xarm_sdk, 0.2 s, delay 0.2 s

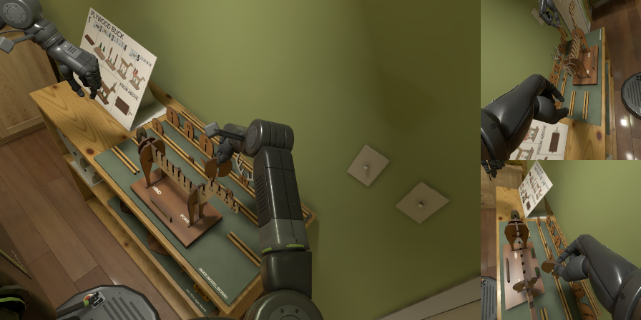R 507 -78 1142, -19 19 -96, 65 76 2, 0, tips 15 38 124, 16 55 125, 7 44 65, -10 42 58, -22 41 52. L 376 311 1151, 0 0 -100, -57 82 0, 5, tips 15 -32 125, 15 -61 125, 7 -43 74, -10 -40 66, -21 -39 59. Base. Camera 145 -382 1703, 54 36 -76, 68 -72 14
right.set_servo_cartesian([506.9, -78.0, 1142.3, 178.7, -15.6, 139.6])
right.set_gripper_position(0)
right.move_thumb(15.4, 38.1, 124.2)
right.move_index(16.2, 54.6, 125.5)
right.move_middle(6.6, 44.2, 64.9)
right.move_ring(-10.5, 42.1, 57.6)
right.move_little(-21.7, 41.4, 52.4)
left.set_servo_cartesian([376.1, 310.7, 1151.5, 179.9, 0.0, -145.1])
left.set_gripper_position(43)
left.move_thumb(14.9, -32.2, 124.6)
left.move_index(15.5, -60.9, 125.1)
left.move_middle(6.7, -43.4, 74.2)
left.move_ring(-10.3, -40.3, 65.7)
left.move_little(-21.2, -39.3, 59.2)
base.move(0.0, 0.0, 0.0)

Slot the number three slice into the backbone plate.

right.set_servo_cartesian([473.9, 4.0, 1174.6, 178.2, -15.6, 157.1])
right.move_thumb(17.0, 45.4, 122.0)
right.move_index(17.2, 46.8, 122.6)
right.move_middle(6.6, 44.3, 64.8)
right.move_ring(-10.2, 41.9, 57.7)
right.move_little(-21.3, 41.4, 52.3)
left.set_servo_cartesian([376.3, 311.2, 1151.5, 179.9, 0.0, -145.1])
left.set_gripper_position(42)
left.move_thumb(14.9, -32.3, 123.9)
left.move_index(15.3, -60.9, 125.1)
left.move_middle(6.7, -43.4, 74.3)
left.move_ring(-10.4, -40.2, 65.2)
left.move_little(-20.8, -39.3, 59.3)
base.move(-0.1, -0.1, 0.0)
